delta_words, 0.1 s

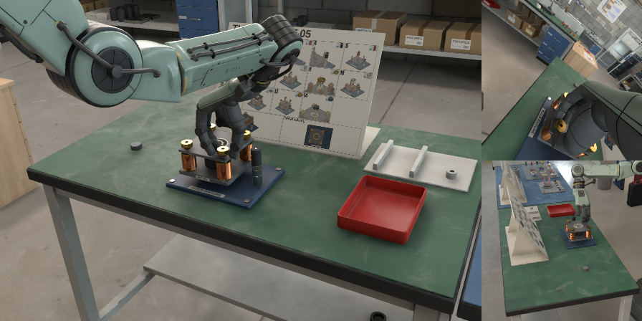R -59 454 904, 0 100 1, -82 0 57, 30, tips 19 32 149, 31 80 150, 8 81 150, -13 49 79. Base. Camera 565, -2 47 88, 100 5 0

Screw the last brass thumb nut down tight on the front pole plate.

R right 1 up 1 ccw 13t500500500i500500500m500500500r500500500 B500500500
